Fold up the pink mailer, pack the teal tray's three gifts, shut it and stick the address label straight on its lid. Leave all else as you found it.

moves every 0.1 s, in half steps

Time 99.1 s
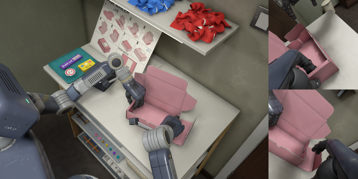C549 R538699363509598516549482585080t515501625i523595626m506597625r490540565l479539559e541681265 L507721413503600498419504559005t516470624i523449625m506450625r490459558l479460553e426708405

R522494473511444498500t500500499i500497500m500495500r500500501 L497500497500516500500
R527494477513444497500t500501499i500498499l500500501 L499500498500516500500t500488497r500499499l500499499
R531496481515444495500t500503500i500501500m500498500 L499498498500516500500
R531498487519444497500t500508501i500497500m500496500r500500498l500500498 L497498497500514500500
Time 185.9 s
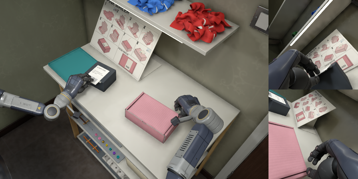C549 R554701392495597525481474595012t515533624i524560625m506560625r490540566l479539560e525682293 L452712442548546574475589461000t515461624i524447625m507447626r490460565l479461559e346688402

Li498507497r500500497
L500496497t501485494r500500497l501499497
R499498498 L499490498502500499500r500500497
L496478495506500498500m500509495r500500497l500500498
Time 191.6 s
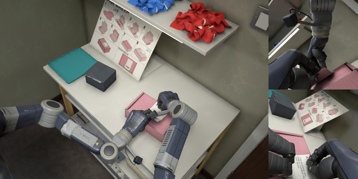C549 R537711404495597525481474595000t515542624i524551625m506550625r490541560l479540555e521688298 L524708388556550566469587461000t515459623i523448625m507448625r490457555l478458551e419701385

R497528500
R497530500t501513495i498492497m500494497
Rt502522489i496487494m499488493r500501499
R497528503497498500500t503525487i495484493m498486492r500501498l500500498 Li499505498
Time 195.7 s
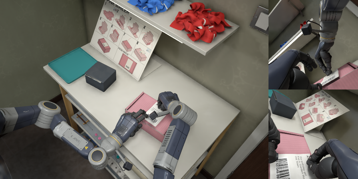C549 R537711404495597525480474595000t516547622i524551626m507548624r490543556l478541551e521688298 L513704382556550566468586461041t515481625i523424626m507425625r490460566l478461559e415704386

R484484485m497488493 L436466533e445502537
R472486471e505508469 L426462537e437500540
R468496462 L426462540e432500537
R477510473 L430464539e431498530
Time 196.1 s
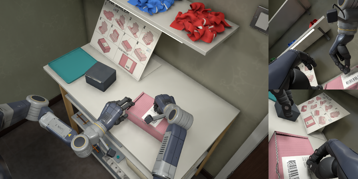C549 R532710398495597526480474595000t516547622i524551626m507548624r490543556l478541551e522691292 L498696391556550566469587461046t515484624i523422626m507423625r490460566l478461559e401705394

R488522486 L436466536e436496526
R496528495 L451474529e450496519
R499526498t502517492i497488494m498492495r500501498l500501498 L467484517e468496512
R499528498t503524487i496484492m498488493l500501499 L485494507
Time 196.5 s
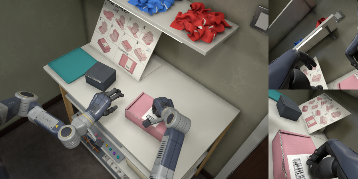C549 R531712397495596527480473594000t515548622i524551625m505548623r490543555l478542550e520693289 L488691396556550566469587461046t515484624i523422626m507423625r490460566l478461559e390704398

Rt503523488r500501499 L498500504
Rr500500501
hold
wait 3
R502524499
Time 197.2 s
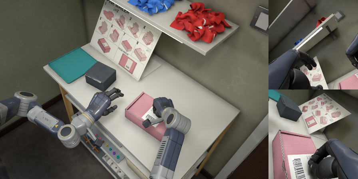C549 R531712397495596527480472594000t515548622i520553626m505548623r490543556l478543550e520693290 L488691396556550566469587461046t515484624i523422626m507423625r490460566l478461559e389704399

R502510499
R502496499
R496486493
R487480482
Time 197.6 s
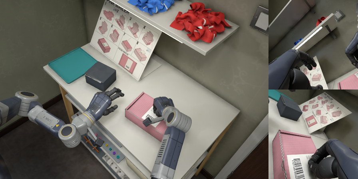C549 R531711397495597525480474595000t514548622i519553626m505547624r490543556l478543550e521693290 L489691396556550566468586461046t515484624i523422626m507423625r490460566l478461559e389704399

R474484470l501499501
R468498462
R477512473
R488524486
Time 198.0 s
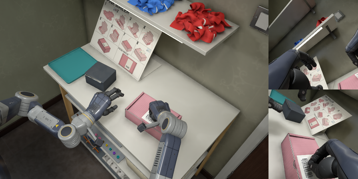C549 R526711390495597526480474595000t514548622i519553626m505547624r490543556l478542551e520697284 L488691396556550566469587461046t515484624i523422626m507423625r490460566l478461559e389704399

R496530495i500481492
R499526498t503520489i500484493m499491494r500500499l500501499
R499528498t504523488i499481492m499489494
hold
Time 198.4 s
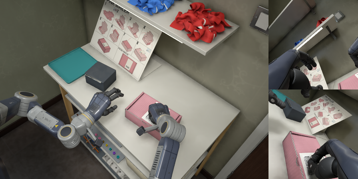C549 R526712389496596527481472594000t517548622i521554626m508549624r490543555l478542550e518699282 L488691396556550566469587461046t515484624i523422626m507423625r490460566l478461559e389704399

R494528502
Ri495484493l500499501
Ri494486493
Ri496484492
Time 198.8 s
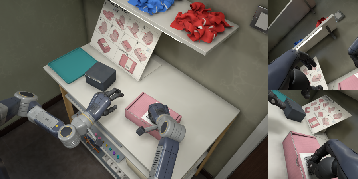C549 R526712390496596527481472594000t516548622i519554627m507548624r490543555l478542551e518699283 L488691396556550566469587461046t515484624i523422626m507423625r490460566l478461559e389704399

Ri500480491
hold
R496526501t503522488r500500501
R496512501t501510495i500490496m499497497r500499502l501500501
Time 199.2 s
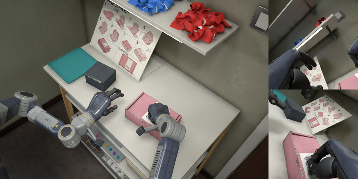C549 R526712390496596527481473594000t516548622i522553626m507548624r490543555l478542551e518699283 L488691396556550566469587461046t515484624i523422626m507423625r490460566l478461559e389704399

R496496501t499486502i502509500m499516502r500499504l501498505e508488503
R496484501t499472503i502521500m500527502r500498508l501499505e510484502
R500468497t499473504i501522500m501522502r500499505l500499504
R510456484t499477501i500517499m500516500
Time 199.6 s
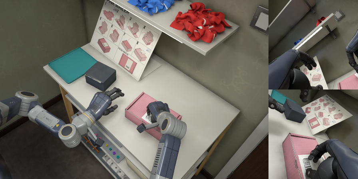C549 R526709390495597525480474595029t515526625i524571626m507571626r490541562l478540556e520696283 L488691396556550566469586461046t515484624i523422626m507423625r490460566l478461559e389704399

R522450471t500489500r500500502l500500502
R536454459
R546460450r500500502
R551462443r500500502l501500501e514480470
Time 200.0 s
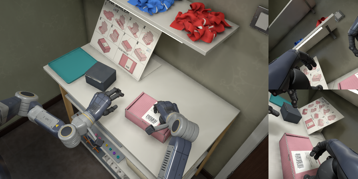C549 R534699381495597525480474595047t515516625i524578625m507577625r490541564l478540558e523692279 L488691396556550566469587461046t515484624i523422626m507423625r490460566l478461559e389704399

R550464441e512480468
R547464444r500499501e511480472
R544468450l500499501e510480478
R534476463
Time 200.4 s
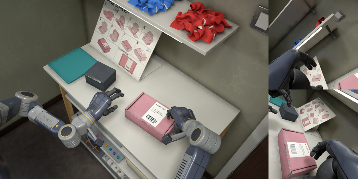C549 R545692369495597526480474595047t515515625i524578625m507578625r490540566l479540559e526688272 L488691396556550566469587461046t515484624i523422626m507423625r490460566l478461559e389704399

R522484476
R508492488
hold
R497498500
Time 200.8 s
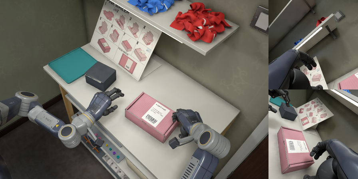C549 R548690366495597525480474595047t515515625i524578625m507578625r490540566l478539559e526686271 L488691396556550566469587461046t515484624i523422626m507423625r490460566l478461559e389704399

hold
hold
hold
hold
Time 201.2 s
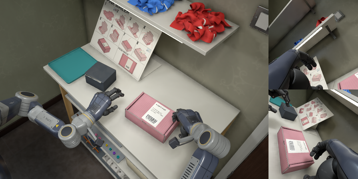C549 R548690366495597525480474595047t515515625i524578625m507578625r490540566l478539559e526686271 L488691396556550566469587461046t515484624i523422626m507423625r490460566l478461559e389704399

hold
hold
hold
hold
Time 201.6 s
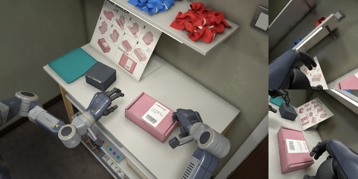C549 R548690366495597525480474595047t515515625i524578625m507578625r490540566l478539559e526686271 L488691396556550566469587461046t515484624i523422626m507423625r490460566l478461559e389704399

done
